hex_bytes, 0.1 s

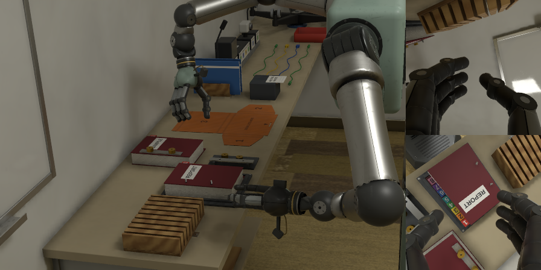R -73 725 1954, 10 90 -42, -74 -22 -63, 74, tips 0 -52 145, 23 40 147, 0 40 147, -23 40 147. L 39 817 1568, -89 7 44, -43 -37 -82, 15, tips 0 18 144, 23 -15 146, 0 -15 146, -23 -15 146. Base. Camera 956, -2 38 93, 100 6 0

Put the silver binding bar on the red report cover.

7DD6B888B89A7727098FB8008267FC8007E18008007E18008007E1800800800800800800800E1B800800800800800800800800800800800800800800800
